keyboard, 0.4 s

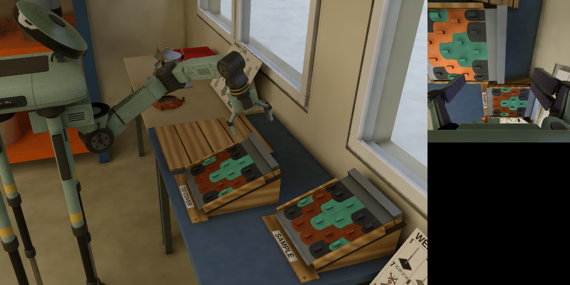R 133 677 1274, 33 94 10, 90 -34 27, 120. Base. Camera 942, 0 50 86, 100 0 0

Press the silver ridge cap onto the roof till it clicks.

esc
